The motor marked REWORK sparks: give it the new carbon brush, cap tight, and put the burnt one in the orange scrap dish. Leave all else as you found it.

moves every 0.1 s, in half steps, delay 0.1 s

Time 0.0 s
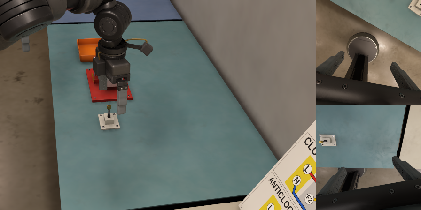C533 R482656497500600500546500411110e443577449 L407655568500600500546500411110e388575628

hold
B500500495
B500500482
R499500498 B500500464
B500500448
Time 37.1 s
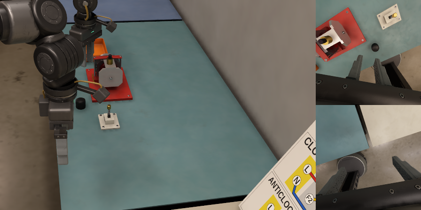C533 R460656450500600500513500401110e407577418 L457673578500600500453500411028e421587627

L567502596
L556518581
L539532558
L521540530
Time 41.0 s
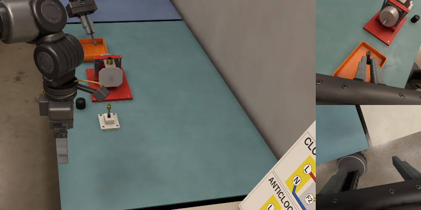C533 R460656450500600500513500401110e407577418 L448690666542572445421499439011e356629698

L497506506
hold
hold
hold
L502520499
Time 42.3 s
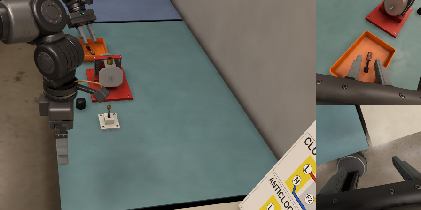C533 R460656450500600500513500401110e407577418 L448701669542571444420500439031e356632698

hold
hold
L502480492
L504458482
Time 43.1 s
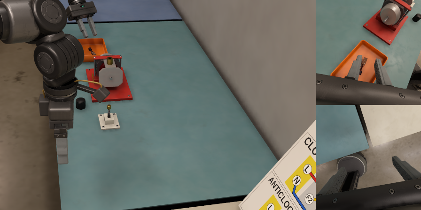C533 R460656450500600500513500401110e407577418 L449689664541574447423497437031e357629698

L521426418509484525500
L524442407511484524500e571432472
L525462397511484524500e584434462
L526478391512484521500e592434451
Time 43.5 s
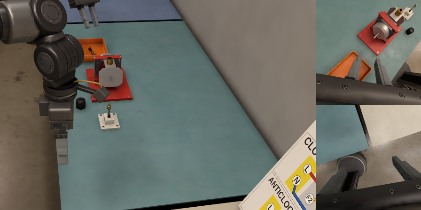C533 R460656450500600500513500401110e407577418 L452675649534583456431490428031e368618694

L527494389512484521500
L527498389511482519500
L526502390511482519500
L526502390512482518500
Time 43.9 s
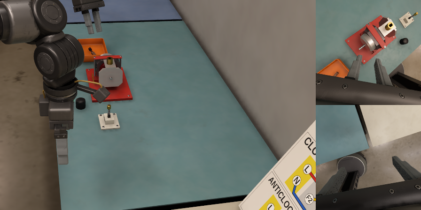C533 R460656450500600500513500401110e407577418 L458672625525591468443487419031e392604679

L526502390513482520500e601454398
L526500387512480518500e596456385
L526502387514480517500
L526500387514482517500
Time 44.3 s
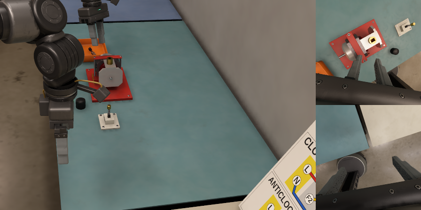C533 R460656450500600500513500401110e407577418 L463672605517596478454488412031e407597663

L527500389516482516500
L526500391515480515500
L526502390515480515500e551486346
L526506390515480515500e536482334
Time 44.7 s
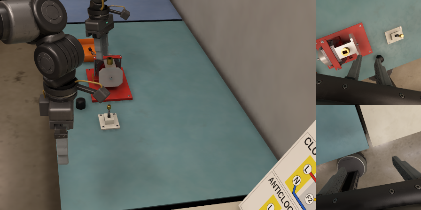C533 R460656450500600500513500401110e407577418 L468672583508599490467493406031e422594636

L526520394513484511500e526498341
L526538399510490506500e525524360
L522560412e526548394
L518572430
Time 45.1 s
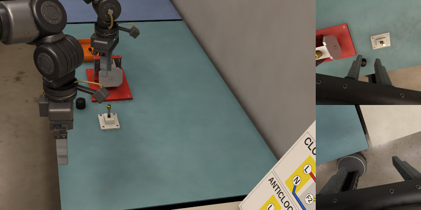C533 R460656449500600500513500401110e407577418 L473676562500600499478499402031e428594605

L512568456
L507552476
L503530489
L501514493500500500500
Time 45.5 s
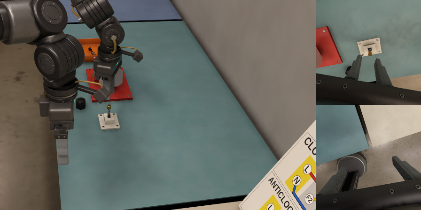C533 R460656450500600500513500401110e407577418 L476689551500600500479500402031e432604594

L501504497
hold
hold
hold
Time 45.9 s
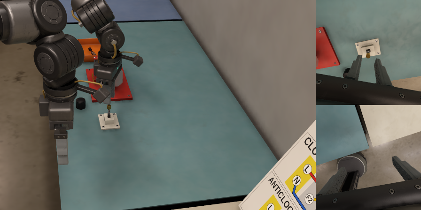C533 R460656450500600500513500401110e407577418 L476691550500600500479500402031e432605593

L500516500
L500530500
L500540500
L501536502
L499524503
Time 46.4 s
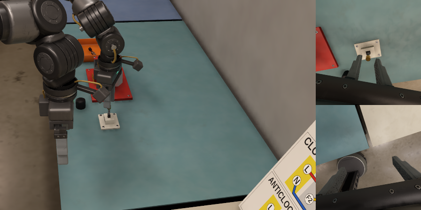C533 R460656450500600500513500401110e407577418 L476696550500600500479500402031e434608593

hold
hold
L499498498500500500470
hold
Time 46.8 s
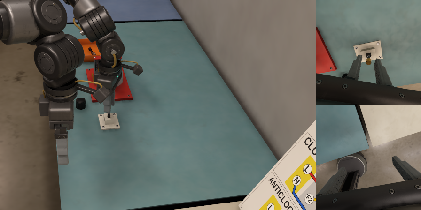C533 R460656450500600500513500401110e407577418 L476699551500600500479500402031e434610593

L500500500
hold
hold
hold
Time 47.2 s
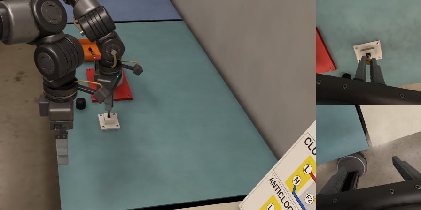C533 R460656450500600500513500401110e407577418 L476699550500600500479500402011e434610593

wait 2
L500484500
L500464500
L500438500
L498420501
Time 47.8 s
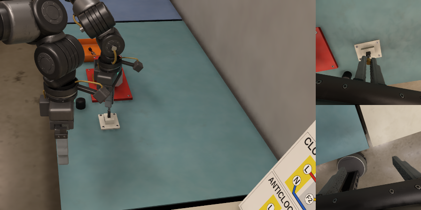C533 R460656450500600500513500401110e407577418 L476694550500600500479500402011e434608593

L498402505
L499396510
L498398529e468428509
L495410549e464426527
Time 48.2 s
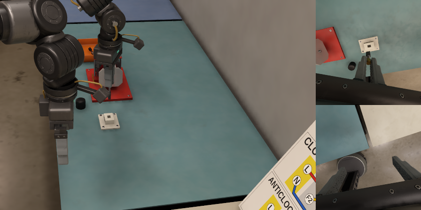C533 R460656450500600500513500401110e407577418 L476675552500600500479500402011e430598593

L493430575e470438553
L493452593e476458573
L493474607e482472588
L492490610e483482589
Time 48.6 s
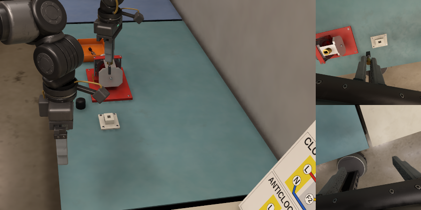C533 R460656450500600500513500401110e407577417 L475662567500600500479500402011e424586602

L490496609
L490500609
L491504603
L493508593
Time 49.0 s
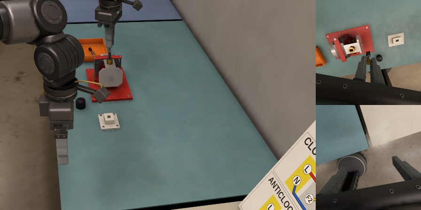C533 R460656450500600500513500401110e407577417 L473662591500600500479500402011e420583624

L495516565
L496522539
L499520514
L499512503
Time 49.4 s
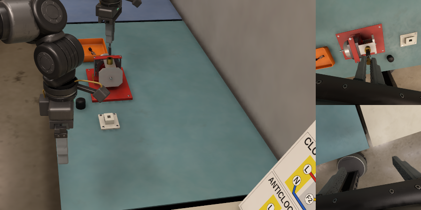C533 R460656450500600500513500401110e407577418 L472666600500600500479500402011e419585631

hold
L500500500
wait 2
L500506500500498500500
L500512500
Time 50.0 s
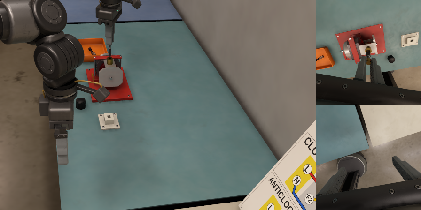C533 R460656450500600500513500401110e407577418 L472666600500600500479500402011e419586631

L500516500
L500514500
L500510500e498500501
hold
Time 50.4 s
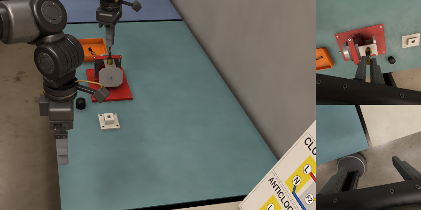C533 R460656450500600500513500401110e407577418 L472669600500600500480500402011e420587632

hold
hold
hold
L498512501
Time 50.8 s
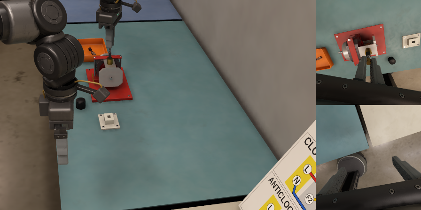C533 R460656450500600500513500401110e407577418 L473669600500600500480500402011e419587632

L498524501
L500534500
L500536500
L500534500
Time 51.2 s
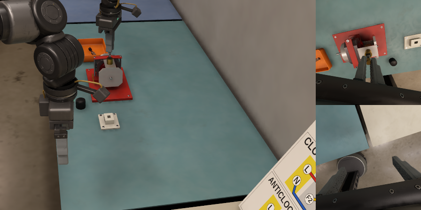C533 R460656450500600500513500401110e407577418 L472674600499600500480500402011e421589633

L500530500
L500522500
L500516500499500498516
hold
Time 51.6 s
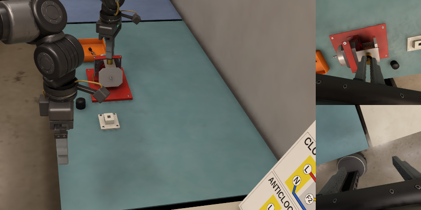C533 R460656450500600500513500401110e407577418 L472680600500600500480500402011e422593634

hold
hold
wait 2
L498482501
L495464496500500500524
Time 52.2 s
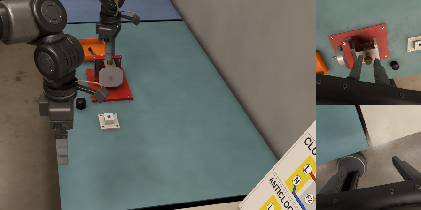C533 R460656450500600500513500401110e407577418 L472680600500600500480500402027e422593635

L478462469500506500500
L457476439501512502500e492472477
L443488418501514502500
L437496411500516500500
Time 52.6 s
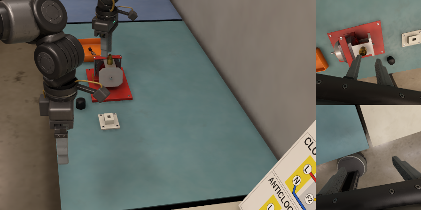C533 R460656450500600500513500401110e407577418 L468675595500600500476500403041e421589633

L436508410500516500500
L439522415500516500500
L449550430498516501500
L463576445498516501500e529536470
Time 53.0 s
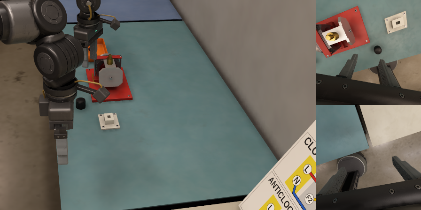C533 R460656450500600500513500401110e407577418 L456676577500600501466501406051e422588626

L478592469498516501500
L491590489500514500500
L497574499500510500500
L498550501
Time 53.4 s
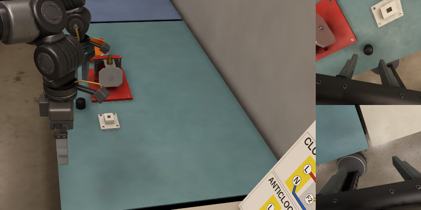C533 R460656449500600500513500401110e407577418 L451692570500600500456500410051e428596622

L500528500
L500514500
hold
hold
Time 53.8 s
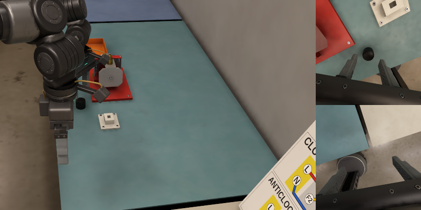C533 R460656450500600500513500401110e407577418 L451699570500600500454500411051e430602621

hold
L498510501
L498524501
L498538501
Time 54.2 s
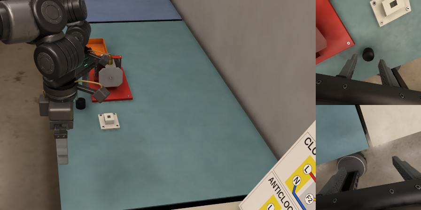C533 R460656450500600500513500401110e407577418 L451701570500600500454500411051e430602621

L501544502
L500542500e509522495
L500532500e506516494
L500516500
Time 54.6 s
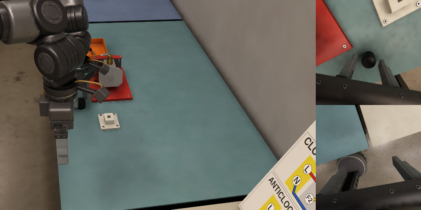C533 R460656450500600500513500401110e407577418 L451709570500600500454500411051e433608620

hold
hold
L500500500500500500471
hold
hold
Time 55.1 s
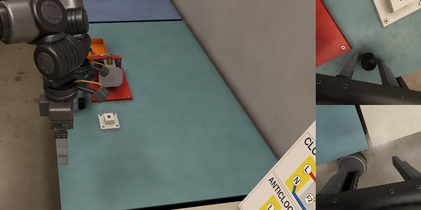C533 R460656450500600500513500401110e407577418 L451710570500600500454500411051e433609620

hold
hold
hold
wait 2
L500480500
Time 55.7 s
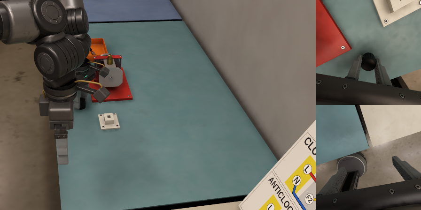C533 R460656450500600500513500401110e407577418 L451710570500600500454500411030e433609620

L500458500
L500430500
L498412501
L498396501500492500500e468430509
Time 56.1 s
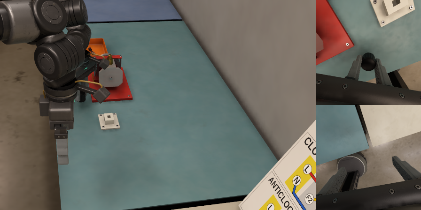C533 R460656450500600500513500401110e407577418 L451701570500600500454500411030e431604621

L499392503500482500500e464428509
L510394513500472500500e463434511
L520400528501468502500e464446518
L537422550499466503500e469462526
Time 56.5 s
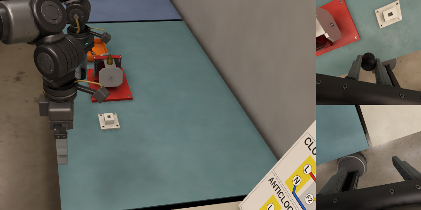C533 R460656450500600500513500401110e407577418 L452680572501600500467500406030e424591623

L550448573498464501500
L560474588500464500500
L562492591502466499500
L559502586502468499500
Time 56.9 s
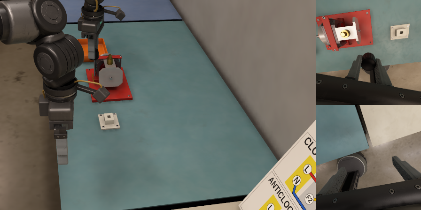C533 R460656450500600500513500401110e407577418 L462670586500600499490499400030e420586629

L553504576502470499500
L539510554502478499500
L526514534502486499500
L511514516
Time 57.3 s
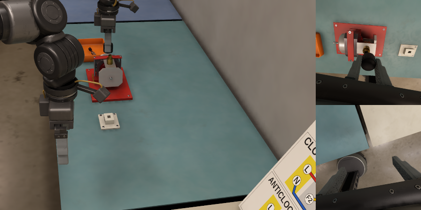C533 R460656450500600500513500401110e407577418 L471672599500600500508500400030e420589633

L504510507
hold
hold
hold
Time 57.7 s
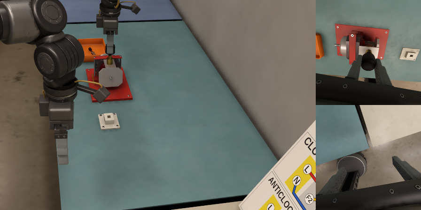C533 R460656450500600500513500401110e407577418 L472673601500600500510500400030e421591634

L498508501491500500500
L498518501483500498500
L497524504478500498500e490522551
L498522505480500497500
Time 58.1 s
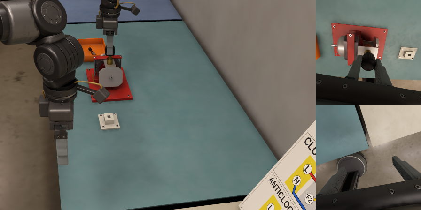C533 R460656450500600500513500401110e407577418 L472676601501600492510492401030e420594640

L497516504487500498500
L499508498
L500504496
L501502493
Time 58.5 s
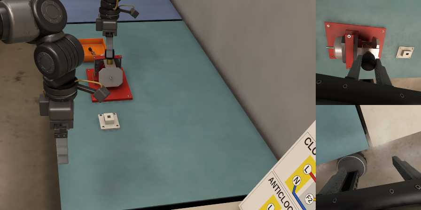C533 R460656450500600500513500401110e407577418 L472679601502599486510486401030e419596644

L502502495505500502500
L500504496513500502500
L501506497519500501500
L499506498522500502500
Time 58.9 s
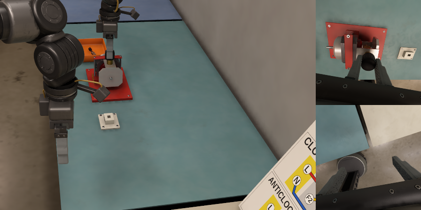C533 R460656450500600500513500401110e407577418 L472679600501600492510492401030e421595641

L500506500514500501500
L498506501
L498504501
hold
